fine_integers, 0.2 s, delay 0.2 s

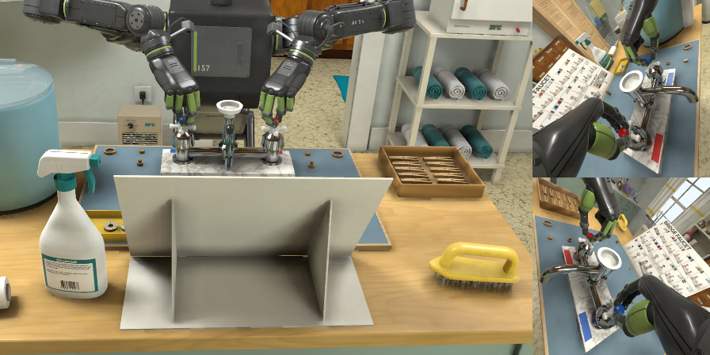R 489 -96 139, 1 1 -100, 77 64 1, 8, tips 15 36 123, 24 59 124, 6 60 123, -10 43 56, -22 42 51. L 489 108 141, 1 0 -100, -73 69 -1, 9, tips 15 -35 123, 24 -58 125, 5 -60 125, -10 -43 56, -22 -42 51. Base. Camera 1774 -72 744, -86 11 -50, 9 99 7
48917,-9639,13902,13286,28374,162,827,1548,3629,12318,2350,5902,12447,600,6010,12330,-1032,4279,5580,-2192,4219,5114,48948,10819,14087,-12437,28811,-98,915,1479,-3484,12346,2365,-5789,12519,536,-6010,12471,-1021,-4309,5604,-2188,-4178,5068,0,0,0

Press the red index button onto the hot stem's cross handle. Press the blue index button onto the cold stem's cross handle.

48752,-9756,13395,13308,28441,20,0,1717,6115,11257,2107,4722,11940,539,5006,12027,-1046,4248,5587,-2137,4148,5141,48962,10799,14140,-12444,28814,-90,0,1702,-5265,11680,2210,-4778,12148,547,-5208,12110,-1045,-4302,5592,-2147,-4178,5058,-2,-2,-1
